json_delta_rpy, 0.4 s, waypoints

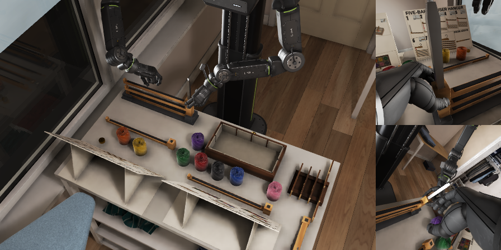R 477 -166 250, 1 17 -99, -52 84 14, 29, tips 13 19 105, 20 60 106, 5 61 105, -8 34 55, -18 33 50. L 405 -32 124, 1 -57 -82, -100 -1 -1, 24, tips 13 -20 104, 20 -57 105, 5 -57 105, -9 -36 47, -18 -35 43. Base. Camera 1419 540 1463, -53 -31 -79, -46 89 -4

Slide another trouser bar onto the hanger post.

{"right": {"position": {"x": 35.8, "y": -3.9, "z": -40.0}, "rotation": {"roll": -4.1, "pitch": 10.3, "yaw": -30.4}, "grip": 0.35, "thumb": {"thumb_x": 0.0, "thumb_y": 0.3, "thumb_z": 0.1}, "index": {"index_x": 0.2, "index_y": -0.2, "index_z": 0.2}, "middle": {"middle_x": 0.0, "middle_y": -0.1, "middle_z": -0.8}, "ring": {"ring_x": 0.0, "ring_y": 0.0, "ring_z": -0.3}, "little": {"little_x": 0.4, "little_y": 0.1, "little_z": -0.6}}, "left": {"position": {"x": 0.9, "y": 2.7, "z": 0.0}, "rotation": {"roll": -0.3, "pitch": 0.5, "yaw": -0.1}, "grip": 0.37, "thumb": {"thumb_x": 0.0, "thumb_y": 3.7, "thumb_z": 0.1}, "index": {"index_x": -0.4, "index_y": -4.0, "index_z": 0.1}, "middle": {"middle_x": 0.2, "middle_y": -3.9, "middle_z": 0.0}, "ring": {"ring_x": 0.8, "ring_y": 0.6, "ring_z": -0.1}, "little": {"little_x": 0.3, "little_y": 0.0, "little_z": -0.1}}, "base": {"forward": 0.1, "left": -0.4, "turn_left": 0.0}}
